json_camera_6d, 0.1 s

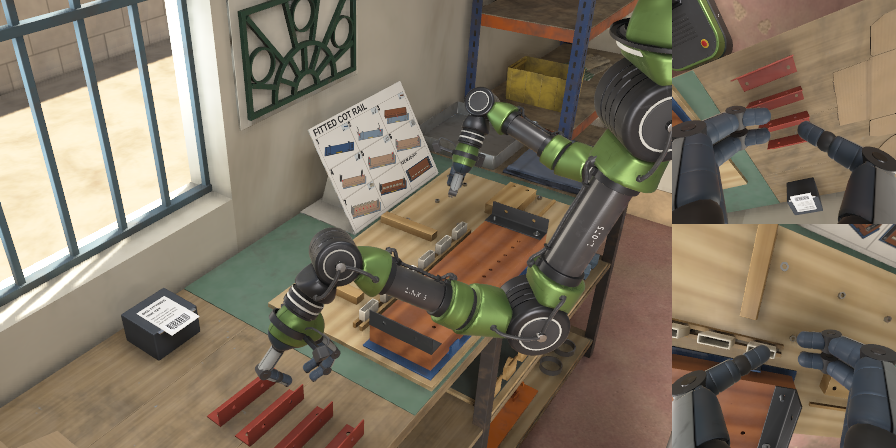R 295 -83 1796, -16 71 69, 29 -63 72, 26, tips 0 -22 130, 12 21 131, -12 21 131. L -60 256 1160, 2 84 54, -88 27 -39, 26, tips 0 22 129, 12 -21 130, -12 -21 130. Base. Camera 1033, -2 -84 -54
{"right": {"position": [0.295, -0.083, 1.796], "rotation": [-0.943, -0.318, 0.102, 0.290, -0.631, 0.720], "gripper": 0.026, "thumb": [0.000, -0.022, 0.130], "index": [0.012, 0.021, 0.131], "middle": [-0.012, 0.021, 0.131]}, "left": {"position": [-0.060, 0.256, 1.160], "rotation": [0.470, 0.467, -0.749, -0.882, 0.265, -0.389], "gripper": 0.026, "thumb": [0.000, 0.022, 0.129], "index": [0.012, -0.021, 0.130], "middle": [-0.012, -0.021, 0.130]}, "base": [0.000, 0.000, 0.000]}

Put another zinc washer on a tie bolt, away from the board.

{"right": {"position": [0.274, -0.090, 1.806], "rotation": [-0.825, -0.331, 0.457, 0.565, -0.470, 0.678], "gripper": 0.026, "thumb": [0.000, -0.022, 0.130], "index": [0.012, 0.021, 0.131], "middle": [-0.012, 0.021, 0.130]}, "left": {"position": [-0.060, 0.256, 1.160], "rotation": [0.470, 0.467, -0.749, -0.882, 0.266, -0.389], "gripper": 0.026, "thumb": [0.000, 0.022, 0.129], "index": [0.012, -0.021, 0.130], "middle": [-0.012, -0.021, 0.131]}, "base": [0.000, 0.000, 0.000]}
